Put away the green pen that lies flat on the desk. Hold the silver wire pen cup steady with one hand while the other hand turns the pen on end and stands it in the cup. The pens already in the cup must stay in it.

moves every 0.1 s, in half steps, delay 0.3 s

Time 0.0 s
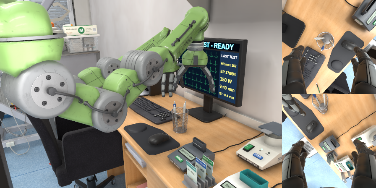C517 R548565464498600509599503484126t518426647i518574647m482574647r482426647e497532408 L536582512511599496447503415126t518574647i518426647m482426647r482574647e464546480

R498498496 L497498498
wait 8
R500500497500498497500 L497500500502502501500t500499500i500501500m500501500r500499500
R510502493496492492500t500504500i500497500m500497500r500503500 L492510511508508503500t500494500i500506500m500506500r500494500
R523506489493484485500t500504501i500494502m500494502r500506502 L484522528516514505500t500488500i500512500m500512500r500488500
R537508487489476477500t500501500i500499500m500499500r500501500 L477530545524520511500t500489500i500511500m500511500r500489500
R545512486484468471500t500501500i500499500m500499500r500501500 L470536557529528514500t500491500i500511500m500511500r500489500
R559508484479462465500t500504501i500494501m500494501r500506501 L461540573535536521500t500494500i500511500m500511500r500489500
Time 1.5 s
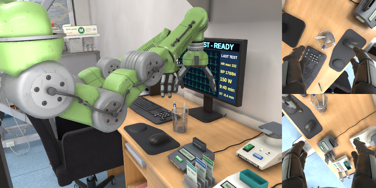C517 R550566463502600507599499488126t518429647i518572647m482572647r482428647e497533409 L535584514510600499443505418123t518570647i518430647m482430647r482570647e464546480

R571506485474458461500t500501500i500501500m500501500r500499500 L451538586541542528500t500495500i500511500m500511500r500489500
R578502488472452457500t500503501i500495501m500495501r500505501 L444532600545550536500t500495500i500511500m500511500r500489500e488522499
R583498489470450456500t500499499i500502499m500502499r500498499 L439526609547558544500t500493500i500511497m500511497r500489497e483522500
R583494492468450456500t500502500i500497500m500497500r500503500 L434514616547562554500t500492500i500511493m500511493r500489493
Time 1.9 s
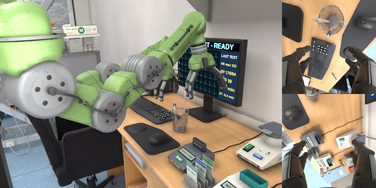C517 R562568460524597497596477515120t518432648i518567648m482567648r482433648e497536411 L527592530500598521425514436096t518558647i518445647m482445647r482555647e462550480

R582490496465450457500t500506501i500492502m500492502r500508502 L433500617546564562500t500492500i500512487m500512487r500488487
R580488499465450457500t500499499i500502499m500502499r500498499e503532500 L437486615545564570500t500491497i500512487m500512487r500488487
R578486503462450457500e500534493 L441476613543562576500t500491493i500511491m500511491r500489491
R575486506462452457500e502538491 L450466605539560581500t500491490i500510496m500510496r500490496
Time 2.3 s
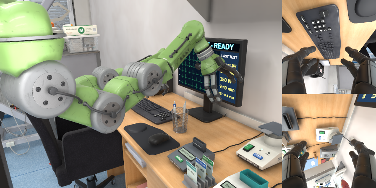C517 R581567459554583490573459555117t518433647i518566648m482566648r482434648e497541412 L514596555485582556403497477073t518549647i518460642m482460642r482540642e458556480

R571486508462452457500e504542488 L455462598536558586500t500489487i500508499m500508499r500492499
R567486507460454456500e502524491 L463458590535554591500t500490490e472538514
R561486508459456455500 L471456583534552592500t500492495
R553488509459456455500 L479456576533548594500t500494499
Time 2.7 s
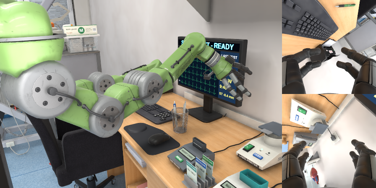C517 R599564460579561494534464587121t518432646i518568647m482568647r482432647e497548412 L502591581479550584418444513047t518537638i518474631m482474631r482526631e453562482

R547490507457458454500 L486458569532544595500t500495500
R539492504458460452500 L491462563533542597500t500497500i500501500m500501500r500499500
R528494503458462452500e503534482 L494468555533540597500t500497500e466524519
R518492499458464449500 L497474548536538596500
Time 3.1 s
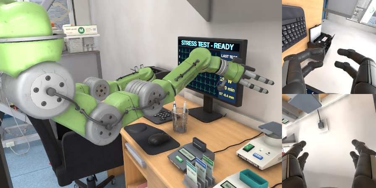C517 R613561463594533508495490599122t518431646i518569647m482569647r482431647e498555408 L497581600491517598481403515032t518526631i518478631m482478631r482522631e446568485

R508492496458466446500 L498476540537538595500
R496496495459468445500 L498484533540536594500
R488494493460472446500 L495486526544534592500
R483496493467478453500 L494494515539530576500
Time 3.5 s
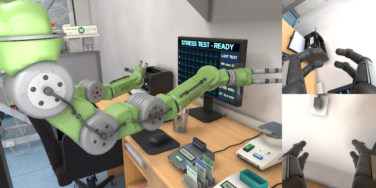C517 R619558465596504528472528592122t518431646i518569647m482569647r482431647e498563401 L497574612516494599551415487028t518522631i518478631m482478631r482522631e439571490

R479496495474484461500 L491498508533524559500
R479494495476486465500 L491498506531520553500
R474494495476486465500e504526491 L487498500532522554500e476562522
R468496496474484461500 L483496493540524557500
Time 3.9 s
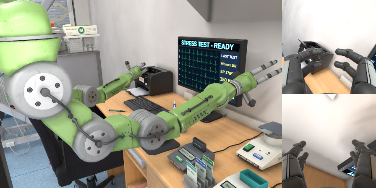C517 R616557466586482547473562574122t518431646i518569647m482569647r482431647e498574394 L497573617544486589582467454028t518522631i518479631m482479631r482522631e431578494

R458490496471484451500 L480494487548528560500
R450492500468484446500 L470494483557530564500
R441500509464482444500 L461502479565534570500
R437506515462480440500 L452508474572538571500
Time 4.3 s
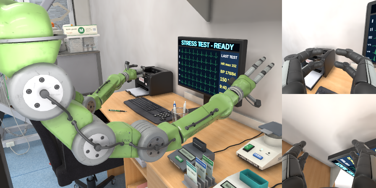C517 R610556467574470561486581557122t518431646i518569647m482569647r482431647e498581390 L496574618563486576577516439028t518522631i518479631m482479631r482521631e426592499

R435508521462480440500 L445510470577540567500
R430512528462480440500 L439512465580540564500
R429516532464480438500 L434516461582540561500
R429522535464478438500 L429520462583542559500
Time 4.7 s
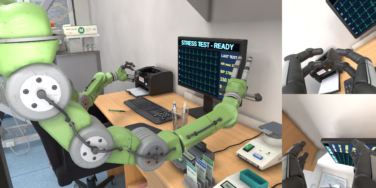C517 R597556470550462578518593533122t518431646i518569647m482569647r482431647e497585386 L487576612585493552538577449028t518522631i518479631m482479631r482521631e417591504

R430528538462476440500 L427522464583546556500
R431532539461474441500 L425524467582548553500
R432534542462474440500 L425526470584552552500
R434538538462472440500 L427528474582556551500
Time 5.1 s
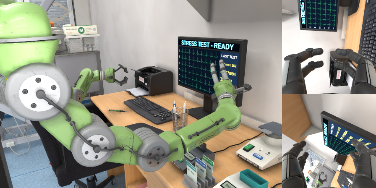C517 R581561479522470593555582514122t518431646i518569647m482569647r482431647e498585385 L473581604596511526488599503028t518522631i518479631m482479631r482521631e408586511

R438540536463472443500 L431528476578558550500
R443540533462470444500 L439526482572560548500
R446540530463468445500 L450522488568562545500
R453536523466470448500 L464516491559560541500
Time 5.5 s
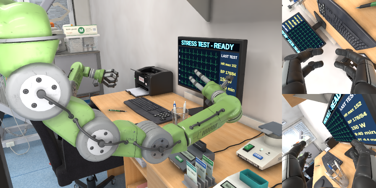C517 R566570488495493600584553508122t518431646i518569647m482569647r482431647e501581388 L458589598592539504469568567028t518522631i518479631m482479631r482521631e402577518

R460530518467472453500 L478510493547556537500
R470522510471474461500 L489504494536548532500
R477516508478478469500 L496502495528540526500
R483512503483484475500 L501500496520530520500
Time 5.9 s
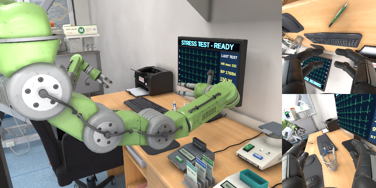C517 R555579494476524594596519519122t518431646i518569647m482569647r482431647e504574394 L447595596574566492493520598028t518522631i518479631m482479631r482521631e401567524

R487506500486488482500 L502498497514522515500
R491502498493492490500e507506515 L504498495508512509500e511484506
hold
L499498494
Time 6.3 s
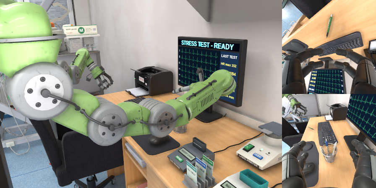C517 R550584496471544585595502532122t518431646i518569647m482569647r482431647e505568399 L446597595559580487518502598028t518522631i518479631m482479631r482521631e405560527

hold
hold
hold
R498496496
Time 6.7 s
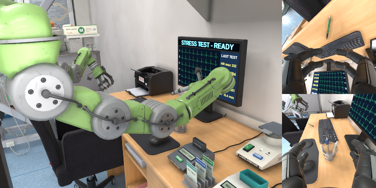C517 R549584496470547583594500534122t518431646i518569647m482569647r482431647e506569400 L447597595556582487522500598028t518522631i518479631m482479631r482521631e407558527

R496496495 L499494492
R496496495 L497494490
hold
hold
hold
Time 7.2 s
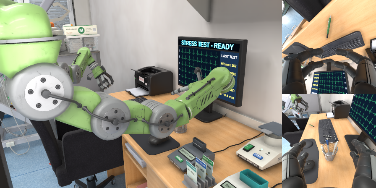C517 R549584496470547583594500534122t518431646i518569647m482569647r482431647e506569400 L446597595556582488521500598028t518522631i518479631m482479631r482521631e407559527

R498500496 L500500497
R498510496e502508501 L498508496e502508501
R498524496e500522503 L499522494e502524501
R500538497e500534503 L499538494e502536501
R500548497e500540503 L501546496e502540501
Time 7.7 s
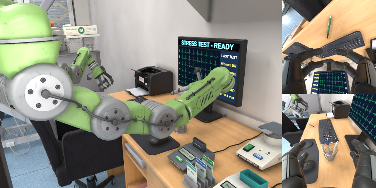C517 R549584496470547583594500534122t518431646i518569647m482569647r482431647e506569400 L446597595556582487521500598028t518522631i518479631m482479631r482521631e407559527

R500546497e500540503 L500546497e502542501
R498542496e500540503 L498542496e502540501
R498540496e500538503 L498538496e502538501
R498538496e500536503 L499536494e502538501
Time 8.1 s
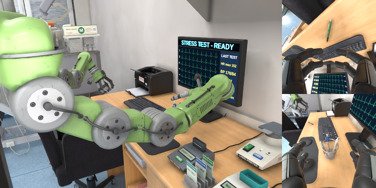C517 R549592496470547583594500534122t518431646i518569647m482569647r482431647e505577400 L446605595556582487522500598028t518522631i518479631m482479631r482521631e407567526

R498538496e500534503 L498534496e502538501
R498536499e500534503 L498536496e502536501
R498538499e500536503 L498536496e502536501
R498536496e500536503 L499538494e502538501
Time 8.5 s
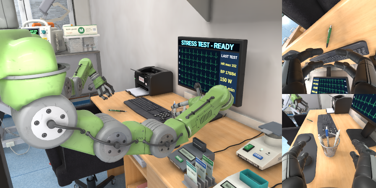C517 R549601496470547583594500534122t518431646i518569647m482569647r482431647e505586400 L446615595556582487522500598028t518522631i518479631m482479631r482521631e407576526

R498534496e502534501 L500534497e502536501
R500532497e500534503 L501532496e503534502
R500528497e502532504 L499524494e502532504
R498514496e502520504 L499514494e500520503
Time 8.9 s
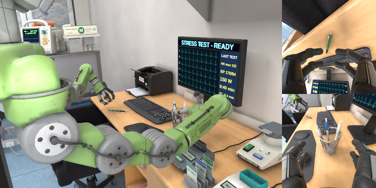C517 R549610496470547583594500534122t518431646i518569647m482569647r482431647e505595400 L446623595556582487522500598028t518522631i518479631m482479631r482521631e407585526

Le500506503
L498496496
hold
hold
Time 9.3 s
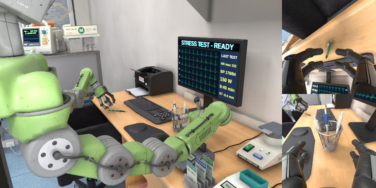C517 R549616496470547583594500534122t518431646i518569647m482569647r482431647e506602400 L446629595556582487521500598028t518522631i518479631m482479631r482521631e407592526

hold
L501502496
L502504497500502500500
L505506496
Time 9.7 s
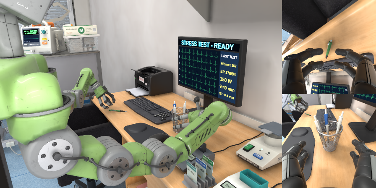C517 R549616496470547583594500534122t518431646i518569647m482569647r482431647e506602400 L446629595556582487521500598028t518522631i518479631m482479631r482521631e407591527

L507506498
L505508496502500501500
L501508496
L498508496
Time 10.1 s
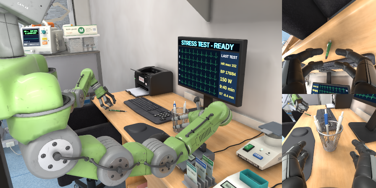C517 R549616496470547583594500534122t518431646i518569647m482569647r482431647e506602400 L447631595556582487522500597028t518522631i518479631m482479631r482521631e407591527

L498510496
L498508496
L501506496
L501504496
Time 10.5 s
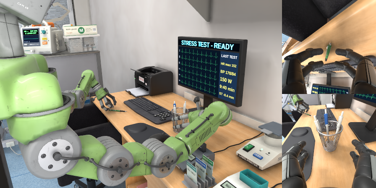C517 R549616496470547583594500534122t518431646i518569647m482569647r482431647e506602400 L448633595556582487522500597028t518522631i518479631m482479631r482521631e408592527

L499504494
L498504496
L498504496
R498498499 Li500499500
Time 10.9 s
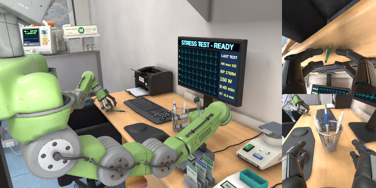C517 R549616496470547583594500534122t518431646i518569647m482569647r482431647e506602400 L448635595556582487523500597028t518522631i518479631m482479631r482521631e408593526

hold
L500498497
R498498496
hold
hold
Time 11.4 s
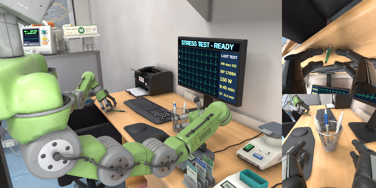C517 R549616496470547583594500534122t518431646i518569647m482569647r482431647e506602400 L448635595555582488522500597027t518522631i518479630m482479631r482521631e408593526

hold
hold
R497504508t500506500i500496500m500496500r500504500 L499498494t500495500i500505500m500505500r500495500
R494512518
R491516526t500505500i500496500m500496500r500504500 L501498496i500505500m500505500r500495500
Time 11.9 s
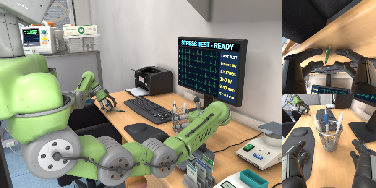C517 R549616496470547583594500534122t518431646i518569647m482569647r482431647e506602400 L448635595555582487522500597028t518522631i518478630m482479631r482521631e408593526

R489520532t500502500i500496500m500496500r500504500 Lt500497500i500505500m500505500r500495500
R487524535i500496500m500496500r500504500 Li500505500m500505500r500495500
R485526537t500501500i500496500m500496500r500504500 Lt500497500i500505500m500505500r500495500
R487522535t500502500i500496500m500496500r500504500 Lt500497500i500505500m500505500r500495500
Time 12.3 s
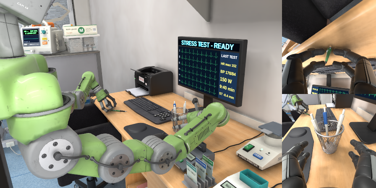C517 R548619500470547583594500534111t518438646i518564647m482564647r482436647e505601402 L448635595555582487522500597018t518517631i518483630m482484631r482516631e408593526

R489516529t500503500i500496500m500496500r500504500 Lt500496500i500505500m500505500r500495500
R490512520t500503500i500496500m500496500r500504500 Lt500499500i500500501m500505500r500495500
R490510513t500503500i500496500m500496500r500504500 Lt500501500i500499500m500505500r500495500
Rt500503500i500496500m500496500r500504500 Lt500498499i500505498m500503498r500497498
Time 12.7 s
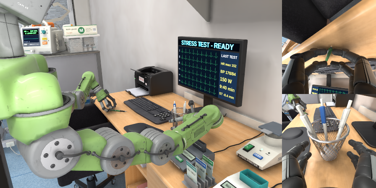C517 R546625509469547583594500535103t518440647i518559647m482559647r482441647e505596407 L448635595555582487522500597009t518514631i518488631m482489631r482511631e408593526

R498500499t500503500i500496500m500496500r500504500 Lt500493495i500512493m500509493r500491493
Rt500503500i500496500m500496500r500504500 Lt500488493i500518489m500515488r500485488
Rt500504500i500496500m500496500r500504500 Lt500488493i500517489m500515489r500485489
Rt500504500i500496500m500496500r500504500 Lt500489494i500515491m500514491r500486491
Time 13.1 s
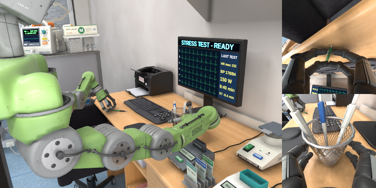C517 R544627512470547583594500534095t518444646i518555647m482555647r482445647e504593409 L448635595555582487522500597008t518513631i518489631m482493630r482507630e408593526

Rt500504500i500496500m500496500r500504500 Lt500492496i500509496m500509495r500491495
Rt500503500i500496500m500495500r500504500 Lt500494497i500507498m500507497r500493497
Rt500503500i500495500m500495500r500505500
Rt500503500i500495500m500495500r500505500 Lt500493496i500508496m500508496r500492496
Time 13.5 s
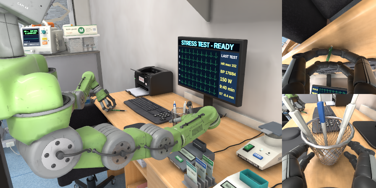C517 R545627512470547583594500534086t518448646i518550647m482550647r482450647e505593409 L448635595555582487522500597005t518512630i518492629m482494629r482506629e408593526

Rt500504500i500495500m500495500r500505500 Lt500492495i500510494m500509494r500491494
Rt500504500i500495500m500495500r500505500 Lt500491495i500512493m500511493r500489493
Rt500504500i500500499m500495500r500500499 Lt500490494i500513493m500512492r500488492
Rt500499500m500495500 Lt500489494i500513493m500513492r500487492
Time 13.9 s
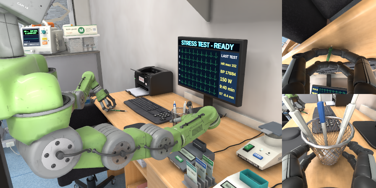C517 R545627512470547583594500534077t518452646i518545647m482544647r482455647e505593409 L448635595555582487522500597005t518512631i518491630m482494630r482506630e408593526

Rt500503500i500495500r500505500 L499494494t500488492i500516490m500515489r500485489
Rt500507500i500488500m500491499r500512500 L499482494t500487492i500517490m500516489r500484489
Rt500511500i500485499m500486498r500516499 L501472496497498498500t500490494i500513493m500512492r500487492
L500464497491490496500t500493496i500507497m500507496r500493496
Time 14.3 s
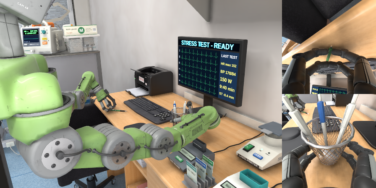C517 R545627512470547583594500534075t518453646i518545646m482541647r482455646e505593409 L448635595555582487522500597005t518512631i518491630m482494630r482506630e408593526

L499466494484480495500t500494496
L502468491474472491500
L505468486466466489500
L507464483460464490500t500493495
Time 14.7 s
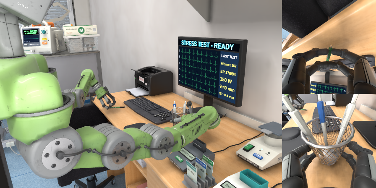C517 R545627512470547583594500534072t518455647i518543646m482540647r482457647e505593409 L448630595558581486517505598005t518512631i518491630m482494630r482506630e407591527

L511462478456464492500t500492494i500510495m500509494r500491494
L516462472453464493500t500491494i500512494m500511493r500489493
L518462466453466493500t500489493i500513493m500513492r500487492
L521462461452468494500t500488492i500515491m500514490r500486490
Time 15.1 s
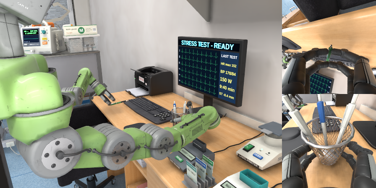C517 R545627512470547583594500534072t518455647i518543646m482541647r482457647e505593409 L450622592568571481490534593005t518512631i518491630m482494630r482506630e405588527

L524460458451470496500t500487491i500516490m500516489r500484489
L528460451448472499500
L531460448447472501500
L534458443447474501500i500516491
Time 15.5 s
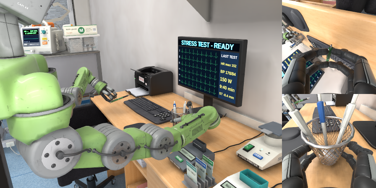C517 R545627512470547583594500534072t518455647i518543646m482541647r482457647e505593409 L455615586575562476472561574004t518512631i518491630m482494630r482506630e405588525

L537458440449476502500
L539460437448476504500e515504463
L543460435446476505500
L545460432447478508500
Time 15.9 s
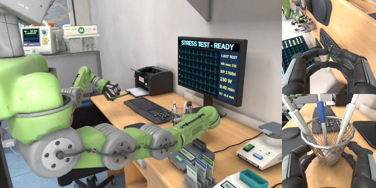C517 R545627512470547583594500534072t518455647i518543646m482541647r482457647e505593409 L462606575580553471459583538004t518512631i518492630m482494630r482506630e406587518

L551460428446478510500
L553462428447478511500
L555462426447478511500
L559462424449478512500e519516454
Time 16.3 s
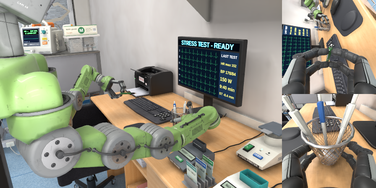C517 R545627512470547583594500534072t518455647i518543646m482541647r482457647e505592409 L472597560583545467451587495004t518512631i518492630m482494630r482506630e409588508

Re502506501 L561464424448478514500e522530459
Re502498501 L567464423448476516500t500487490i500515492e526536465
Re502490501 L569464424450476518500e528536469
Re502490501 L571468423451474516500e529536471
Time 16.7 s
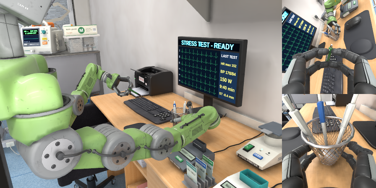C517 R545627512470547583594500534072t518455647i518543646m482541647r482457647e505593409 L484589545585540466448572454004t518512631i518492630m482494630r482506630e413589496

Re502490501 L575472426453474517500e532532474
L579474429453472517500e533518472
Re502494501 L583478435453470517500e538514476
L587482443457468515500e539510477
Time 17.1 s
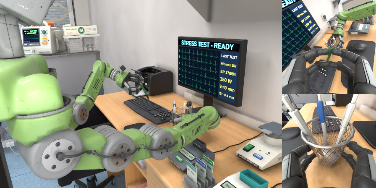C517 R545627512470547583594500534072t518455647i518543646m482541647r482457647e505593409 L500582529586539468452542422004t518512631i518492630m482494630r482506630e419597489

L585488456462468511500e537504477
L577494470468470506500e530502480
L563500482475476504500e525502483
L548504493483482500500t500486489i500514493e517504490
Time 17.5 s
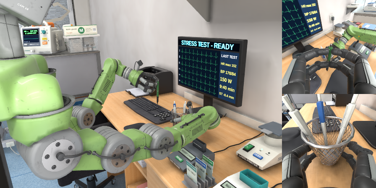C517 R545627512470547583594500534072t518455647i518543646m482541647r482457647e505593409 L519578516588540474469506405004t518512631i518492630m482494630r482506630e427600483

L530504500490486497500e512506494
L514502501496492499500e507506498
Lt500487490i500513494m500515490r500485490e503502500
Lt500490492i500508497m500510494r500490494
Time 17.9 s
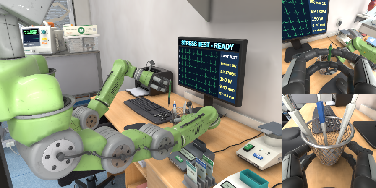C517 R545627512470547583594500534072t518455647i518543646m482541647r482457647e505593409 L531579513590539481485489402004t518512631i518492630m482494630r482506630e432600479

Lt500493493i500505499m500507496r500493496
hold
hold
L497498500t501497500i500508495m500508496r500492496
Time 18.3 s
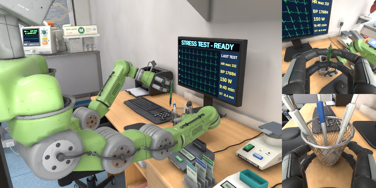C517 R545627512470547583594500534072t518455647i518543646m482541647r482457647e505593409 L533579513591538483487487402004t518512631i518491630m482494630r482506630e433600479

Lt500498502i500508495m500510495r500490495
Lt500496500i500510493m500512493r500488493
L500500497t500494497i500511492m500514491r500486491
Lt500493497i500513491m500516490r500484490
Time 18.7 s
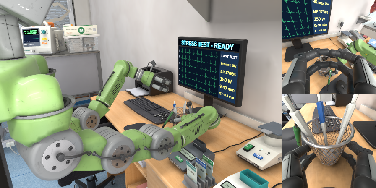C517 R545627512470547583594500534072t518455647i518543646m482541647r482457647e505593409 L532579514591538483487488402000t518507627i518495630m482494630r482506630e433600479

Lt500492496i500515490m500518489r500482489
L497498498m500518488r500482488
L487500500502502504500t500498498i500507494m500510492r500490492
L475502504506504509500t500508501i500494499m500496497r500504497
